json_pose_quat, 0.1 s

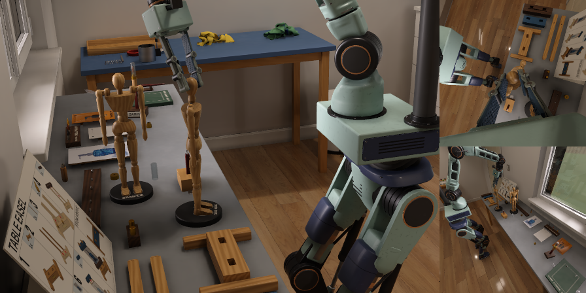R 463 22 356, -21 37 -91, 86 51 0, 29. Base. Camera 660 1345 723, -18 -91 -37, -98 21 -5
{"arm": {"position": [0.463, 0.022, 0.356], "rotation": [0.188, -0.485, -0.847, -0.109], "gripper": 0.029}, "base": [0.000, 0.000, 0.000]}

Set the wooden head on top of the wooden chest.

{"arm": {"position": [0.465, 0.022, 0.353], "rotation": [0.190, -0.485, -0.846, -0.110], "gripper": 0.020}}
